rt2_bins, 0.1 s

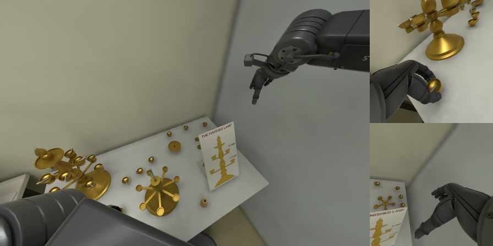R 556 -82 1206, 0 0 -100, 100 0 0, 81, tips 13 -10 103, 18 89 104, 3 90 105, -11 90 102, -24 88 86. L -2 617 746, 8 -24 -97, -95 -32 0, 30, tips 13 -16 105, 20 -59 105, 5 -59 106, -8 -34 54, -18 -33 49. Base. Camera 128 27 1440, 66 22 -72, 32 -95 0

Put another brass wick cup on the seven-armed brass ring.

0 128 128 128 128 128 128 0 128 128 128 128 128 128 128 128 128 128 128 128 128 128 128 128 128 131 128 128 128 206 128 128 128 128 129 128 128 129 128 128 128 127 129 128 127 128 128 128
